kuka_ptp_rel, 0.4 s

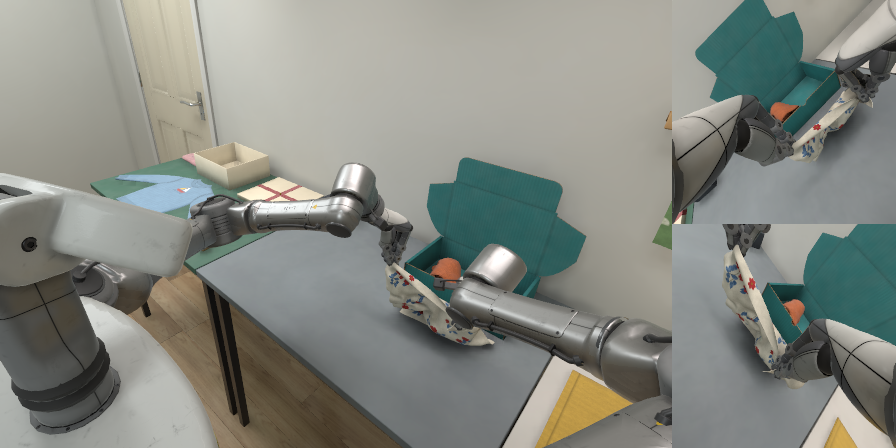R joints 95 55 -100 110 66 -43 58, 683 -100 119, -6 -3 -100, 86 50 -7, 0, tips 18 49 135, 27 55 136, 7 54 136, -12 48 130. L joints 68 43 -50 111 53 -89 58, 681 89 194, -2 0 -100, -97 25 2, 0, tips 18 -47 134, 27 -54 136, 5 -46 132, -11 -51 131. Torso joints 639. Base. Camera 52 -313 724, 63 58 -51, 68 -73 1

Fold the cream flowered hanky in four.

R: PTP_REL {A1 -4.47, A2 0.85, A3 -0.51, A4 6.55, A5 -8.83, A6 -2.53, A7 7.36}
L: PTP_REL {A1 -5.62, A2 0.96, A3 -1.50, A4 8.29, A5 -2.61, A6 -1.94, A7 5.03}
L: GRIP(0.5)
